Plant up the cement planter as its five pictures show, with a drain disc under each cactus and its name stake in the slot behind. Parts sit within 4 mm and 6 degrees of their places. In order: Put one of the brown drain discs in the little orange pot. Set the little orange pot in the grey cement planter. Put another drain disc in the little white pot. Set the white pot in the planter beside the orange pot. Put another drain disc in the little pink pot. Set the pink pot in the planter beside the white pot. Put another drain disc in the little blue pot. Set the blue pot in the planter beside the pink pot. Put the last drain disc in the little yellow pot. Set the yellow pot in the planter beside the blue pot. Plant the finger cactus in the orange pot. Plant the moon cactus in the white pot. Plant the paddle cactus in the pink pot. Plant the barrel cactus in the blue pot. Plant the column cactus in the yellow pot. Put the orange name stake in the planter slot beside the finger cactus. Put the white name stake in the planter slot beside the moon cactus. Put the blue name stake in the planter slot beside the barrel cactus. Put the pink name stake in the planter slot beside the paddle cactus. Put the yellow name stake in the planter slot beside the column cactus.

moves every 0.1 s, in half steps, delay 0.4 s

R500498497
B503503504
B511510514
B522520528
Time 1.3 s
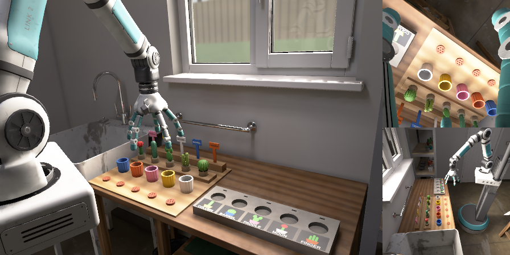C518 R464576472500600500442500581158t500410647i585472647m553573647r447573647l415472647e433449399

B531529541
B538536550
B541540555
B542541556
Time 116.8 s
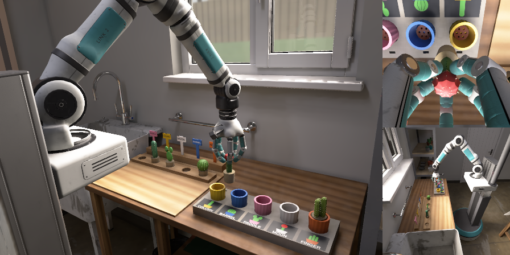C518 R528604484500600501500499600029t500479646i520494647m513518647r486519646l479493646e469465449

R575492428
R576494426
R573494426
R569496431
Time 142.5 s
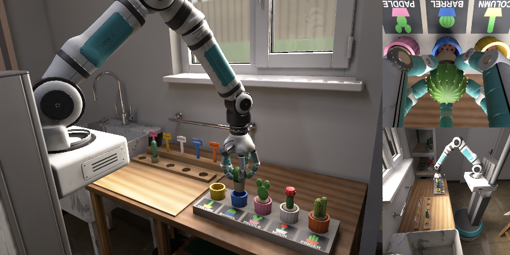C518 R533614473499600500500500600047t500470647i529491647m519526647r481526646l470490646e477470445

hold
R497498500
R496498502
hold
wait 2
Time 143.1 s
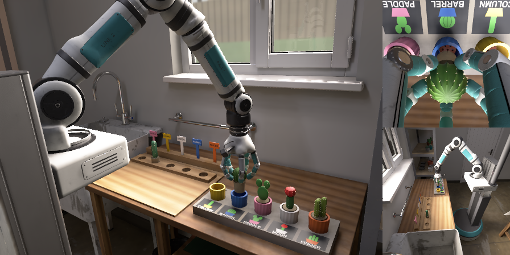C518 R533615473500600500500500600047t500470647i529491647m519526647r481526646l470490646e478471446

R499516499
R499536499
R499544499
R500542497
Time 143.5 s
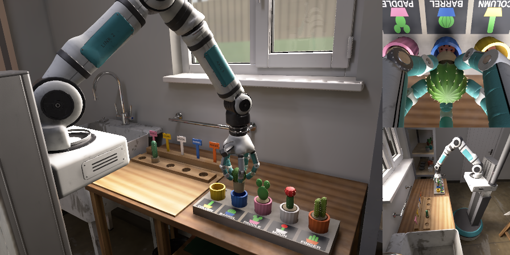C518 R533615473500600500500500600047t500470647i529491647m519526647r481526646l470490646e478471446

R498532496
R497520497
R497508500
hold
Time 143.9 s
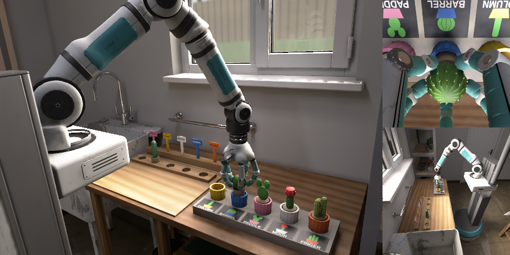C518 R533623473500600500500500600047t500470647i529491647m519526647r481526646l470490646e481475447

hold
hold
R499500499t500503499i496502499m498496499r503497499l503501499
Rt500501500i499500500m500499500r500499500l501500500
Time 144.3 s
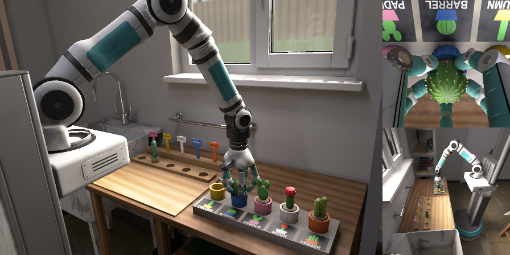C518 R533627473500600500500500600047t500470647i529491647m519526647r481526646l470490646e483478448

Rt500499500i501500500m500501500r500501500l499500500
Rt500499500m500501500r499501500l499500500
Rt500499500i501500500m501501500l499500500
Rt500499500i501500500m501501500r499501500l499500500
Rt500495500i505498500m503504500r497504500l496499500
Rm502503500r498503500l495498500
Rm501502500r499502500l497499500
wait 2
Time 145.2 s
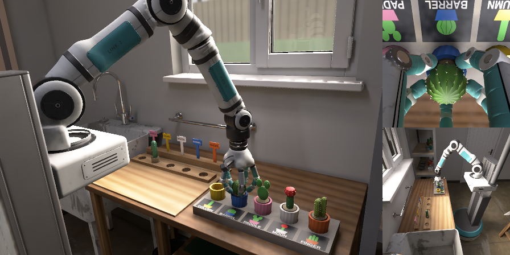C518 R533627473500600500500500600051t500468647i531490647m520528647r480528647l468490647e483479448

hold
R499474499t500505500i495501500m498496500r502497500l503501500
R497450500t500506500i494502500m497495500r503495500l505502500
R490428507m497495500
R480422522i496501500m497497500r503496500l505501500
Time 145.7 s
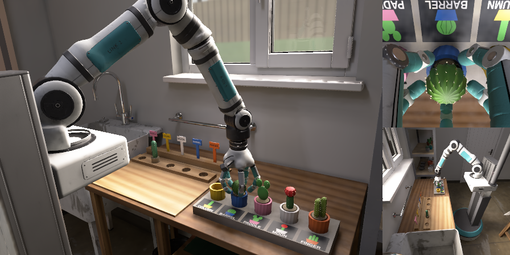C518 R533627473500600500500500600058t500464647i535489647m522530647r478530647l465489647e483479448

R461442548t500505498i494502498m496495498r503496498l505501498
R443470570t500501500i499500500m499499500r501498500l502500500
R435486579
R432492579
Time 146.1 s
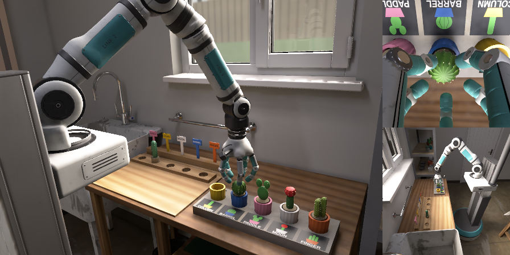C518 R532615474500600500500500600048t500469647i530490647m519526647r481526647l469490647e478472447

R434492578t500499500i501500500
R434492578
R435492579
R435492579
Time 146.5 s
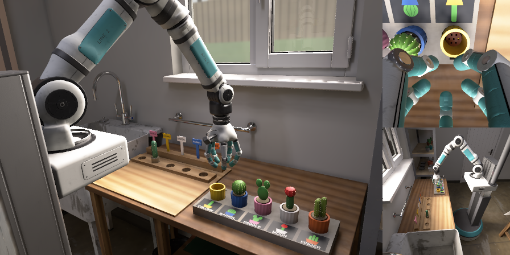C518 R519609490500600500500500600043t500471647i528491647m517524647r482524647l472490646e469466452

R437494578
R437494578
R435492579
R435492579
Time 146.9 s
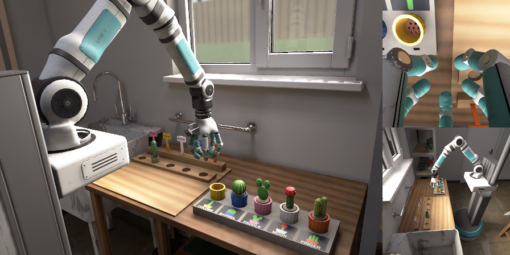C518 R504607507500600500500500600044t500470647i528491647m517524647r482524647l471490647e461465460

R435492576
R437492578
R437492578
R437492578
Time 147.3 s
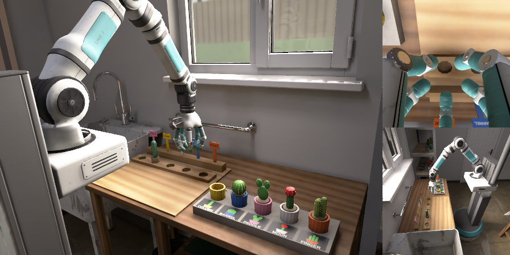C518 R490606525500600500500500600044t500470647i528491647m517524647r482524647l471490647e453467468

R437492578
R437492578
R435492576
R435492576
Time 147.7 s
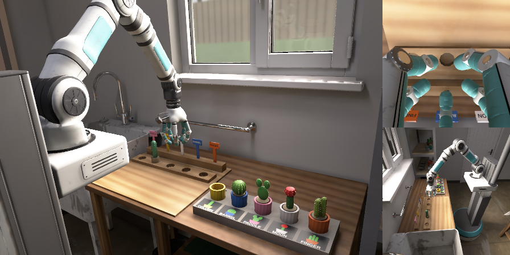C518 R475605543500600500500500600044t500470647i528491647m517524647r482524647l471490647e446470476

R437492578
R438496576
R445512566
R455528554
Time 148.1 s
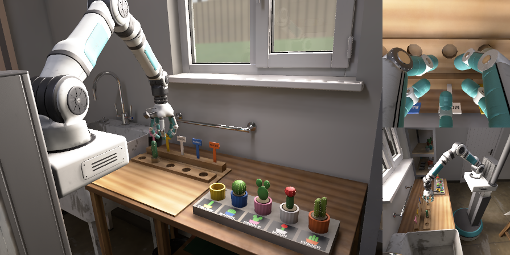C518 R460604561500600500500500600044t500470647i528491647m517524647r482524647l471490647e439475484

R476536529
R493534507
R501520496
hold
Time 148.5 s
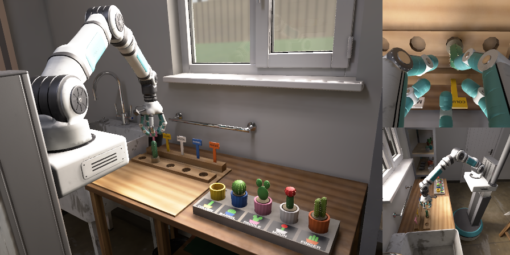C518 R447605577500600499500501600044t500470647i528491647m517524647r482524647l471490647e432485492

hold
hold
hold
hold
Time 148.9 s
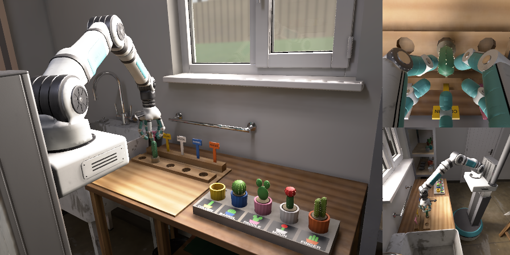C518 R445612579500600500500500600044t500470647i528491647m517524647r482524647l471490647e431491496

hold
R504496496
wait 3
R500514497
R500532497
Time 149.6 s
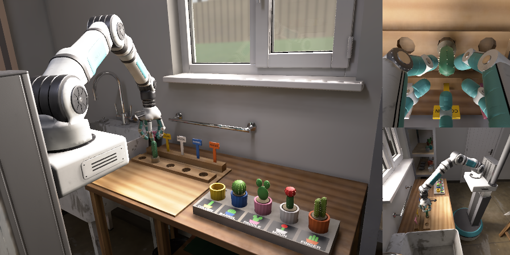C518 R445611579500600500500500600044t500470647i528491647m517524647r482524647l471490647e431491495

R499542499
R500542500
R500536497
R500526497
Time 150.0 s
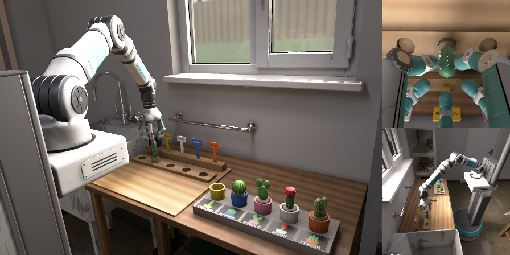C518 R445614579500600500500500600044t500470647i528491647m517524647r482524647l471490647e431492496

R500512497
hold
hold
Rt500502500i498501500m499498500r502498500l501501500
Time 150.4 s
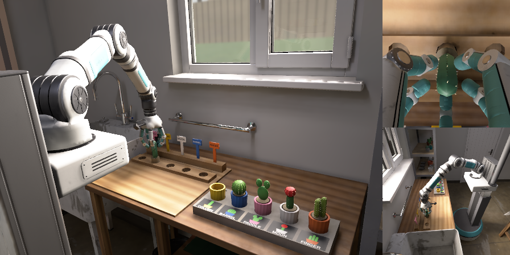C518 R445623579500600500500500600044t500470647i528491647m517524647r482524647l471490647e432498498

Rt500505500i495502500m497495500r504496500l505502500
Rt500505500
Rt500505500i495502500m496495500r503495500l505502500
Rt500505500i495502500m496495500r503495500l505502500
Rt500505500i495501500m496495500r503495500l505502500
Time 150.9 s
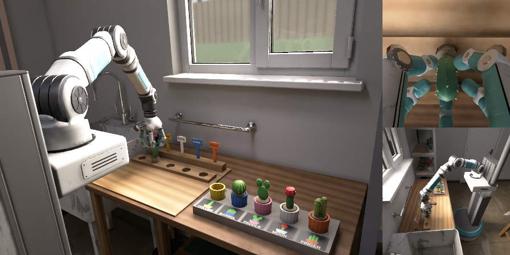C518 R445624579500600500500500600042t500471647i528491647m517523647r483523647l472491647e432499499

Rt500505500i495501500m496495500r504495500l505502500
Rt500501500i494501500m499499499r501499499l505502500
Rt500502499i497501499m497496498r502497498l503501499
Rt500505497i493502496m494493495r505493495l507502496
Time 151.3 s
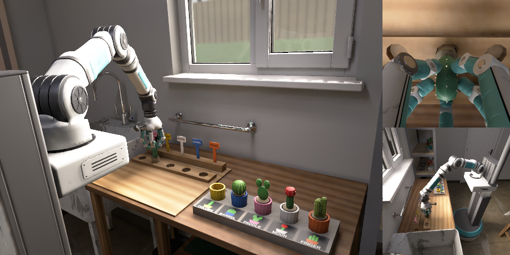C518 R445624579500600500500500600029t500477647i522493647m513518647r487518647l478493647e432499499

R501496499t500507497i492503495m493491495r506492495l509502495
R501474499t500506497m494492495
R504448493r506493496
R517432472l508503496
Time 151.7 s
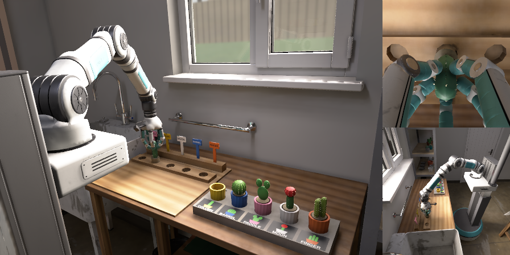C518 R445624579500600500500500600026t500479647i520494648m512517648r487517647l480494648e432499499

R533432449i493502496
R551450430
R560476417
R564488410
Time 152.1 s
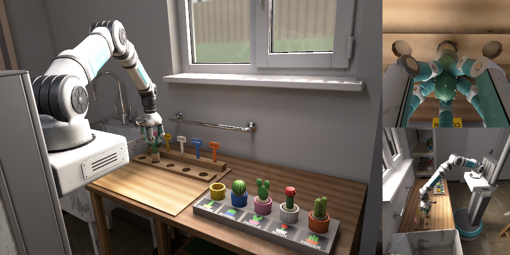C518 R446617578500600500500500600024t500479647i519494647m511516647r488516647l480493647e432495497

R564488410
R564488410
R564488410
R564488410
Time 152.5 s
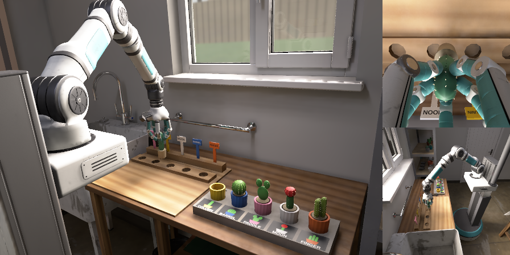C518 R458608563500600500500500600024t500479647i519494646m512516647r488516647l480494647e437481488

R563488408
R563488411
R564488410
R564488410
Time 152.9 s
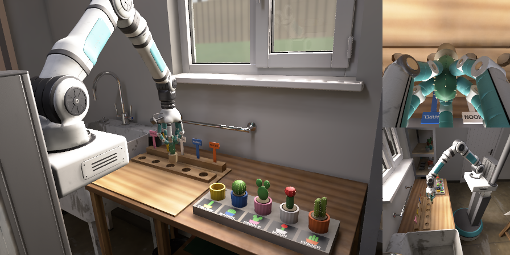C518 R472606543500600501500499600024t500479647i519494646m512516647r488516647l480494647e443471479

R564488410
R564488410
R564488410
R564488410
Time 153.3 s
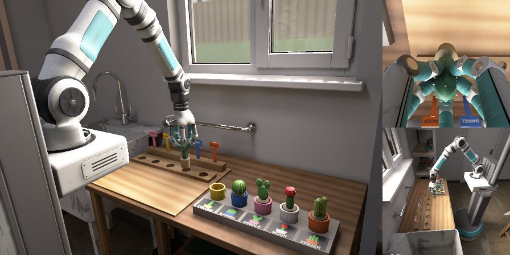C518 R487604524500600501500499600024t500479647i519494646m512516647r488516647l480494647e450465468

R563490411
R560490414
R553494421
R535512448m495493496r505493496l509503495
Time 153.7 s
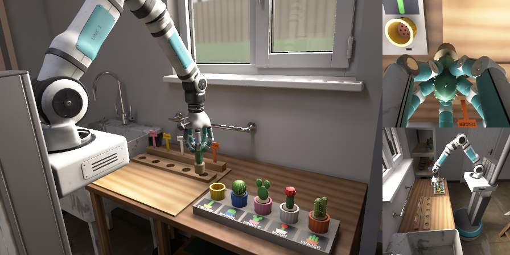C518 R501602504500600501500499600024t500479647i519494646m512516647r488516647l480494647e456461458

R515528478
R504522496
hold
R497498497
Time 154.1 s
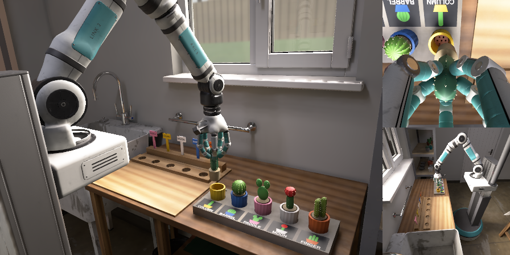C518 R514601487499600501500499600024t500479647i519494646m512516647r488516647l480494647e461459449

hold
hold
hold
hold
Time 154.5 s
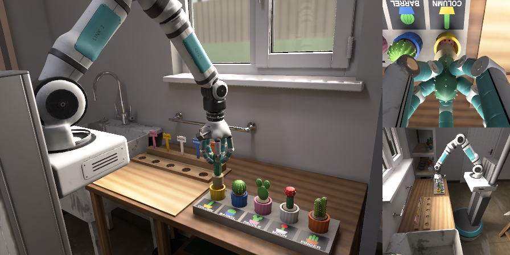C518 R515605486500600500500500600024t500479647i519494646m512516647r488516647l480494646e465462450

R497498500
hold
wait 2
R499518499
R499538499r504494497
